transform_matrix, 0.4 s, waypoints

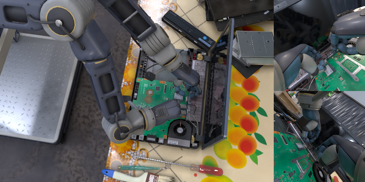R 858 -209 53, 55 29 -79, 70 37 62, 0, tips 17 37 67, 14 40 105, 5 37 62, -8 34 56. L 876 -161 40, 13 -42 -90, -98 11 -19, 5, tips 15 -27 91, 15 -52 92, 6 -37 62, -8 -34 55. Camera 790 -483 936, -8 33 -94, 99 16 -2
right matrix: -0.465 0.698 0.545 0.858 0.885 0.366 0.287 -0.209 0.001 0.616 -0.788 0.053; gripper: 0.000; thumb: 0.017 0.037 0.067; index: 0.014 0.040 0.105; middle: 0.005 0.037 0.062; ring: -0.008 0.034 0.056
left matrix: -0.179 -0.975 0.129 0.876 -0.903 0.111 -0.415 -0.161 0.391 -0.191 -0.901 0.040; gripper: 0.005; thumb: 0.015 -0.027 0.091; index: 0.015 -0.052 0.092; middle: 0.006 -0.037 0.062; ring: -0.008 -0.034 0.055

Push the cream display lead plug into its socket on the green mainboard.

right matrix: -0.465 0.697 0.545 0.858 0.885 0.366 0.287 -0.210 0.001 0.616 -0.788 0.053; index: 0.014 0.041 0.105; middle: 0.005 0.036 0.063; ring: -0.009 0.034 0.056
left matrix: -0.191 -0.975 0.115 0.873 -0.912 0.133 -0.388 -0.150 0.363 -0.179 -0.914 0.045; gripper: 0.007; thumb: 0.015 -0.025 0.090; index: 0.015 -0.054 0.091; ring: -0.009 -0.034 0.054
